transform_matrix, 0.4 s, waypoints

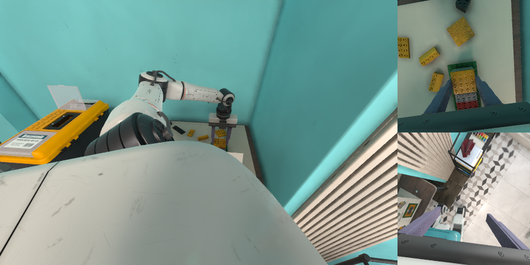R 341 -147 419, 0 1 -100, 0 -100 -1, 128. L 365 595 70, 1 1 -100, 92 -39 0, 63. Base. Head 73 40. Camera 92 78 608, 22 74 -64, 96 -29 0
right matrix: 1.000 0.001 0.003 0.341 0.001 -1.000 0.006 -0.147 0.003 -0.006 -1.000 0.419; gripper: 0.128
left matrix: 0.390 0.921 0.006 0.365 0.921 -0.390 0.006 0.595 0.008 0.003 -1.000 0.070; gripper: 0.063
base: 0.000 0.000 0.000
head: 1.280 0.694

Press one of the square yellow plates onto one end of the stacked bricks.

right matrix: 1.000 0.001 0.000 0.343 0.001 -1.000 0.002 -0.144 0.000 -0.002 -1.000 0.419
left matrix: 0.390 0.921 0.003 0.365 0.921 -0.390 -0.002 0.595 -0.001 0.004 -1.000 0.070; gripper: 0.078
